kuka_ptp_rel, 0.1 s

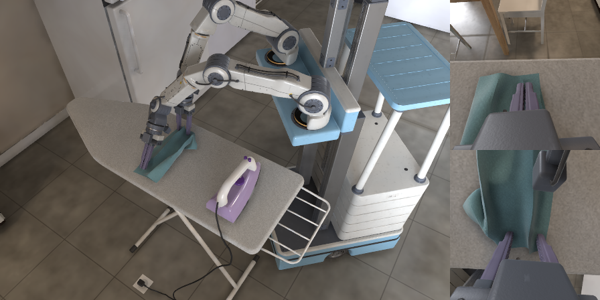R joints -14 49 107 24 15 -52, 725 -50 894, 15 14 -98, 69 -72 0, 39. L joints -21 72 64 -61 47 116, 900 114 896, 44 51 -74, 76 -65 0, 2. Torso joints 793. Camera 731 1100 2035, -10 -66 -75, -98 19 -3

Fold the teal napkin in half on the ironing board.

R: GRIP(35.0)
L: GRIP(0.0)
